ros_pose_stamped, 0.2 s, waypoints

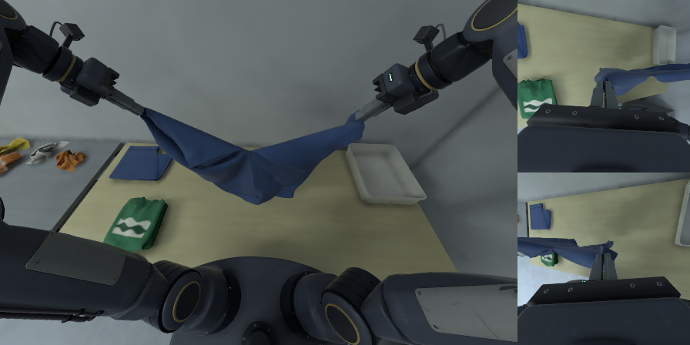R 437 -236 572, 34 35 -87, 16 -94 -31, 3. L 436 343 572, 34 -40 -85, -16 -92 36, 4. Base. Head 3 52. Camera 47 4 825, 61 3 -79, 5 -100 0
right_pose: {position: {x: 0.4370, y: -0.2359, z: 0.5723}, orientation: {x: -0.966, y: -0.051, z: -0.188, w: 0.172}}
right_gripper: {position: 0.0034}
left_pose: {position: {x: 0.4362, y: 0.3428, z: 0.5718}, orientation: {x: 0.961, y: -0.046, z: 0.187, w: 0.198}}
left_gripper: {position: 0.0035}
base: {forward: 0.0000, left: 0.0000, turn_left: 0.000}
head: {pan: 0.052, tilt: 0.908}

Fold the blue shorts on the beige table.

right_pose: {position: {x: 0.4371, y: -0.2362, z: 0.5727}, orientation: {x: -0.966, y: -0.052, z: -0.188, w: 0.172}}
right_gripper: {position: 0.0000}
left_pose: {position: {x: 0.4362, y: 0.3432, z: 0.5723}, orientation: {x: 0.961, y: -0.045, z: 0.188, w: 0.196}}
left_gripper: {position: 0.0031}
base: {forward: -0.0001, left: 0.0000, turn_left: 0.000}
head: {pan: 0.053, tilt: 0.910}
